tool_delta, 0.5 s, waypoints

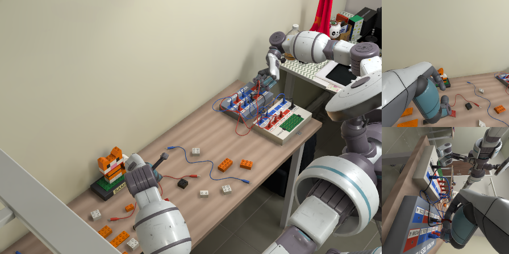R 287 1461 1835, -75 58 -31, 31 -10 -95, 0, tips 24 44 133, 27 69 136, 8 56 79. L -150 1283 1151, 38 82 43, 74 1 -67, 6, tips 24 -39 133, 26 -77 135, 9 -54 93. Camera 1560, -1 68 73, 100 1 0

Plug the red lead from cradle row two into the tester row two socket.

R520497514500500500500t501504498i501496498m500500500 L500500500500500500499t500500500i500500500m500500500
